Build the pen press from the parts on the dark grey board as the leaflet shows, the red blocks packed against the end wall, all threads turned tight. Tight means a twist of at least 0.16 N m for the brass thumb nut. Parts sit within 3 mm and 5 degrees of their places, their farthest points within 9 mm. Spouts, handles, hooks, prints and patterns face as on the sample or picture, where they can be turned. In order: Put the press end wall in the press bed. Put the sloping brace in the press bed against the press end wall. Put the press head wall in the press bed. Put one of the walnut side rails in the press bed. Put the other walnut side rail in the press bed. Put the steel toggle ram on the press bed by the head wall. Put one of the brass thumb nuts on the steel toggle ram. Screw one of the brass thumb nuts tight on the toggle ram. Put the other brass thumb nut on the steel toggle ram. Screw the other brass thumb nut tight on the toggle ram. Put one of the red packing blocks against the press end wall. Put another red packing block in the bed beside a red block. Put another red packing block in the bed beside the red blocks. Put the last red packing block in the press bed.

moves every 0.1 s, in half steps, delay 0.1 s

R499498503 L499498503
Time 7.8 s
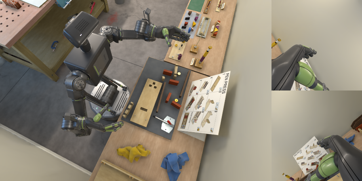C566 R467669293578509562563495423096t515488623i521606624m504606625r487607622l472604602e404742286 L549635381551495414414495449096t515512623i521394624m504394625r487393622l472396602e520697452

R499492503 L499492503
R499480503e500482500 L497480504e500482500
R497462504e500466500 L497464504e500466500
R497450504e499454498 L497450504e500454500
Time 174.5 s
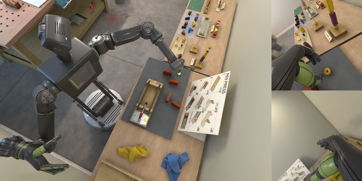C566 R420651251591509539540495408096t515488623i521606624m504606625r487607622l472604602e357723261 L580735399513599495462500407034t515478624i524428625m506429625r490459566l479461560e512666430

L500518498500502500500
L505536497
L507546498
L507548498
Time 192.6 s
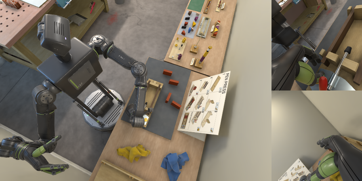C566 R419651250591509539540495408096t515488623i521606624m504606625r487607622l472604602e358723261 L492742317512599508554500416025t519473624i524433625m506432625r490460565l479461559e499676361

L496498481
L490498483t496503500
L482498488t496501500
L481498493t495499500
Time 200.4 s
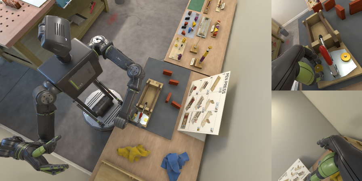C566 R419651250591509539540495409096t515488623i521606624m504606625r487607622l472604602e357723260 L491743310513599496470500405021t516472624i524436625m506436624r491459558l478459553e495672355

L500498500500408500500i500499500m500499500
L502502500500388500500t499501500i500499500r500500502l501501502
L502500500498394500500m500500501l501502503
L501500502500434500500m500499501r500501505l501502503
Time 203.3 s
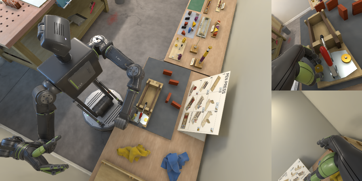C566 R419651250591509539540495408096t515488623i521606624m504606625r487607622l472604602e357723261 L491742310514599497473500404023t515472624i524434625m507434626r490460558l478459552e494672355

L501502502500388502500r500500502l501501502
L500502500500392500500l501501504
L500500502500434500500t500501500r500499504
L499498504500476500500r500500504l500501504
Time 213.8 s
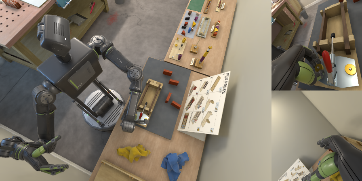C566 R419651250591509539540495408096t515488623i521606624m504606625r487607622l472604602e357723261 L491743310513599500503500400015t521468623i523436625m505439624r490460563l479461556e494678354

L503496505500560498500i498515495m501510496r500500497l500500498e498444500
L503494503500528500500t491474489r500500497l500500498
hold
L501496502500502500500t489476490i499512496m500509496r500499497l500499498
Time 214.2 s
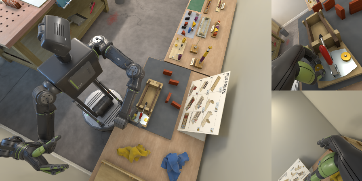C566 R419651250591509539540495409096t515488623i521606624m504606625r487607622l472604602e357723260 L491743310512599496469500405014t523468623i523438624m506440624r490460559l479460554e494670355

L500496502
Lt488477491i499511497l500499498
Lt494489496i499505498m500505498l501500500
Lt501500500i499500500m500501500r500501501l500501501
L500496502498498500500t501502500i499498500m500498500
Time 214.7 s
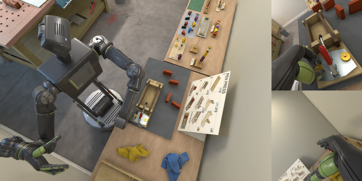C566 R419651250591509540540495409096t515488623i521606624m504606625r487607622l472604602e357723260 L491743310513599496468501405015t523468623i524438625m505439624r490459557l479459552e494670355

L500494502498496500500t500504500i500496500m500496500r500500501
L500494500500470500500e499524498
L500496500500426500500e497560497
L500502502500396500500i500501500
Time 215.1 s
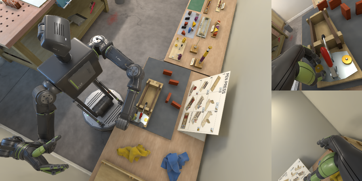C566 R419651250591509539540495408096t515488623i521606624m504606625r487607622l472604602e357723261 L491742310513599498485500401023t523472624i523434625m505435624r490460558l478460553e494672355

L501504502500388500500
L500502500500412500500t496501500i500501500m501499500r500500502l501500502e500514502
L500498502500458500500t494501501i500499501m501498501r500500504l500500503
Ll500500503
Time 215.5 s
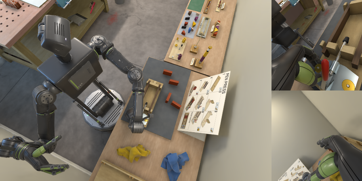C566 R420651250591509539540495408096t515488623i521606624m504606625r487607622l472604602e357723261 L491743310511599508553501415023t521473624i523435625m505435624r491460559l479460554e494681354

L499496504498500500500i500499500r500500503l500500503
Lt498501500i500499500m500499500
L501498502t498501500r500500502l500500502
Lt498495500i500504500m500505500r500500503l501501503
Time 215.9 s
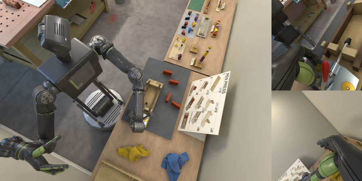C566 R419651250591509539540495408096t515488623i521606624m504606625r487607622l472604602e357723261 L491743310511599507554500416026t517474624i523433625m506433625r491460563l478460557e494680355

Li500505500m500504500e497488497
Lt499495500i500505500m500505500
Lt500494498i500502499m500502499
L499500504500518500500t501483494i499507497m500508496r499500498l500500498
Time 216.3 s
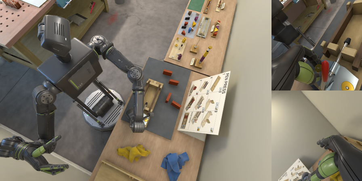C566 R419651250591509539540495408096t515488623i521606624m504606625r487607622l472604602e357723261 L491742310511599507554500416020t516471625i524436626m506436626r491460566l479461560e494679355

L499498504500548500500t502473489i498512495m500512494r500500497e494498492
L499496504500572500500t502476491i498510496m500510495r500500497l501500497e497498497
L499496506500578500500t500478492i499509497m500509496r500500497
L501496506500578498500i499511497r500500497l501499497
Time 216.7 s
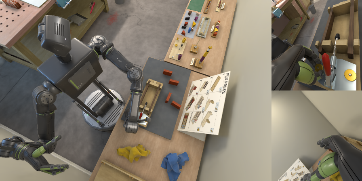C566 R419651250591509540540495408096t515488623i521606624m504606625r487607622l472604602e357723261 L491743310512599502518500402016t520468624i523437625m506438624r490460563l479461557e494679354

Re502500500 L503496505500578498500t495476490i499513496m500509496r500500497e503456503
L505494505500562500500t493473489i498515495m500509496r500500497l500500498e500448500
L505494503500530500500t491474489r500500497l500500498
Lt489475489l500500498
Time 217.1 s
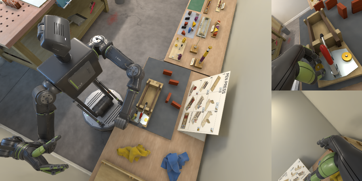C566 R419651250591509539540495408096t515488623i521606624m504606625r487607622l472604602e358723261 L491743310512599496469500405013t525467623i524436625m505441623r491460559l479461554e494671355

L503494503499502498500t488476490m501507497r499499498l500499498
Lt486478490i498514495m501506497
Lt485479492i498513496m501505498l500499499
Lt494489497i499507498m501503499
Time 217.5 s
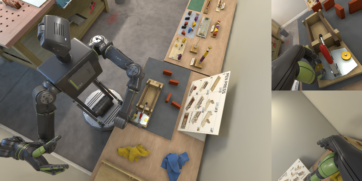C566 R419651250591509540540495409096t515488623i521606624m504606625r487607622l472604602e358723261 L491743310512599496468500405013t524467623i524436625m504441623r490459557l479460552e494670355

L501496502500500500500t501500500i499500500m500501500r501500501l500501501
L500498502t501502500i500497500m500498500
Lt500503500i500495500m500496500
hold
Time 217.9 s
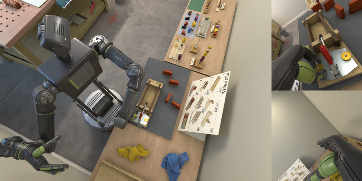C566 R419651250591509539540495409096t515488623i521606624m504606625r487607622l472604602e358723261 L491743310512599496468500405018t526470624i524435625m504439624r491459558l478460553e494670355

Li500499500
L497494503t498502500i500501500m500498500r499501501l501500501
L497488503t494502500i500501500m501497501r499500503l501500503
L497474503t493502500m501497501r499500504l500500503
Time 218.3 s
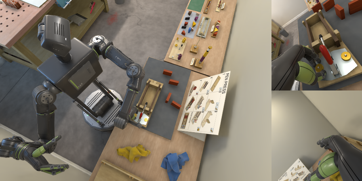C566 R419651250591509540540495409096t515488623i521606624m504606625r487607622l472604602e358723261 L491742310512599496468500405022t524472624i524433625m505436624r490460559l479460553e494670355

L495456503t493502500i500499500m501497501r500501503l500501503e495456503
L495440505r500500502l500501503e493444502
L492430506r500500502e497454505
L501430515499504498500r500500502e508462518
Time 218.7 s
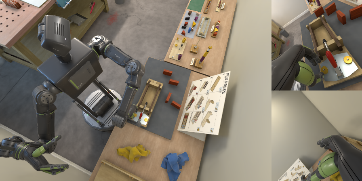C566 R419651250591509540540495409096t515488623i521606624m504606625r487607622l472604602e358723261 L490734311512599496468500405026t517474624i524432625m506433625r490461562l478461557e494662355

L520434528497510495500t499500500r500500502l501500501e520462536
L539444542495522488500m501500500r500500502l501499501
L549456551490536481500
L552466556487546476500
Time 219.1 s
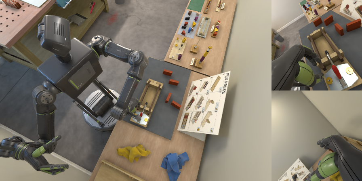C566 R419651250591509540540495409096t515488623i521606624m504606625r487607622l472604602e358723261 L495719317518598490456499410027t515474624i524432625m506432625r490460565l479461559e498653363

L552472556485548476500
L555476554483548477500
L557478555480548479500
L558480557478550482500
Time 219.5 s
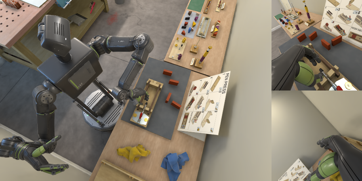C566 R419651250591509540540495409096t515488623i521606624m504606625r487607622l472604602e358723261 L508713327528591470427500432027t515474624i524432625m507432625r490460566l479461559e505645383

L558480557475550484500
L558482557475548486500
L558482557474548490500
L560482558471548491500
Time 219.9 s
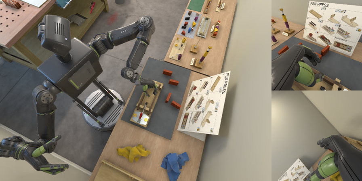C566 R419651250591509540540495409096t515488623i521606624m504606625r487607622l472604602e358723261 L520709338521580444407499463027t515474624i524432625m507432625r490460566l479461559e510646418

L561484556471548493500
L562486556472548497500
L565486555473546500500
L563482552475536500500
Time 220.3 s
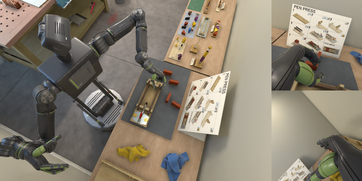C566 R419651251591509540540495409096t515488623i521606624m504606625r487607622l472604602e358723261 L532706349500566425400499499027t515474624i524432625m507432625r490460566l479461559e498664457

L560480548482522500500
L547482536490510500500
L522490518
L505496503
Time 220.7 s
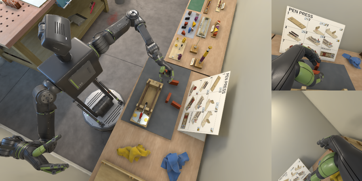C566 R420651251591509539540495409096t515488623i521606624m504606625r487607622l472604602e358723261 L543702358488557419401500514027t515474624i524432625m507432625r490460566l479461559e489674468

hold
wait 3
L498500500
hold
L499498498
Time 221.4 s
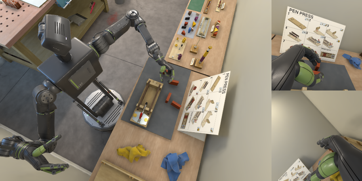C566 R419651251591509539540495409096t515488623i521606624m504606625r487607622l472604602e358723261 L543702358489557419401500514027t515474624i524432625m507432625r490460566l479461559e489674468

hold
hold
hold
B499505504
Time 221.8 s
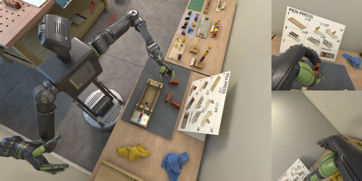C566 R419651251591509539540495409096t515488623i521606624m504606625r487607622l472604602e358723261 L543702357489557419401500514027t515474624i524432625m507432625r490460566l479461559e489674468

B498516510
B496528518
B494539526
B492547532
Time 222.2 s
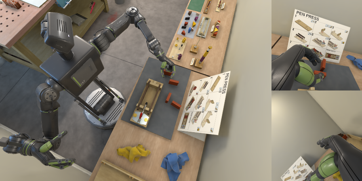C566 R428651258590509543544495410096t515488623i521606624m504606625r487607622l472604602e364723265 L547702369492558419400500510027t515474624i524432625m507432625r490460566l479461559e489674476

B491553536
B490557538
B490558539
B490556538
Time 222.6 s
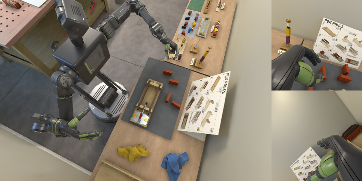C566 R451651285585509553553495415096t515488623i521606624m504606625r487607622l472604602e386723283 L557702409501557418400500499027t515474624i524432625m507432625r490460566l479461559e488674506

B491552536
B493546531
B494537525
B496527518
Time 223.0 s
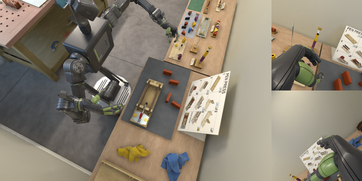C566 R470650312579509561562495421096t515488623i521606624m504606625r487607622l472604602e406723303 L563702445509557418401500489027t515474624i524432625m507432625r490460566l479461559e484674535

B498514510
hold
hold
hold
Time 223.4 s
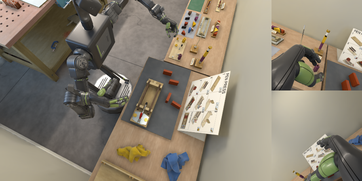C566 R474651317577509563564495423096t515488623i521606624m504606625r487607622l472604602e412723310 L563702454511557419401500486027t515474624i524432625m507432625r490460566l479461559e482673545

hold
L501502507500500500500
hold
hold
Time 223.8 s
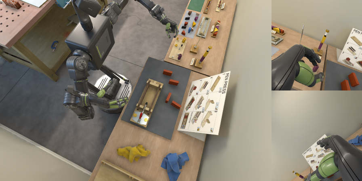C566 R474651317577509563564495423096t515488623i521606624m504606625r487607622l472604602e412723310 L563702454511558419401500486027t515474624i524432625m507432625r490460566l479461559e482674545

hold
hold
hold
E494500
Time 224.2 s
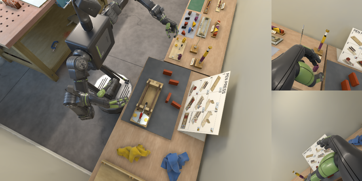C566 R474651317577509563564495423096t515488623i521606624m504606625r487607622l472604602e412723310 L563702453511558419401500486027t515474624i524432625m507432625r490460566l479461559e482674545

E475501
E444502
E410503
E382504
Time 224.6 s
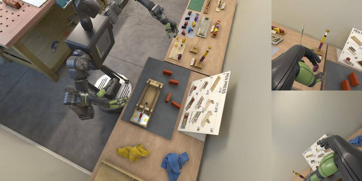C566 R474651317577509563564495423096t515488623i521606624m504606625r487607622l472604602e412723310 L563702454511558419401500486027t515474624i524432625m507432625r490460566l479461559e482674545

E364504
E359504
E368504
E388503
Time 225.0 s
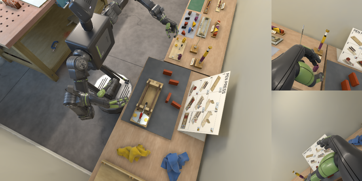C566 R474651317577509563564495423096t515488623i521606624m504606625r487607622l472604602e412723310 L563702454511558419401500486027t515474624i524432625m507432625r490460566l479461559e482674545

E420502
hold
hold
hold
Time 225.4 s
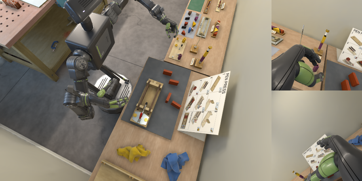C566 R474651317577509563564495423096t515488623i521606624m504606625r487607622l472604602e412723310 L563702453511558419401500486027t515474624i524432625m507432625r490460566l479461559e482674545

hold
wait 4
Ri498500500m500487500r500495501
Ri496500500m500461491r500472499l501485506
Ri495500500m501444468r501440477l505454502
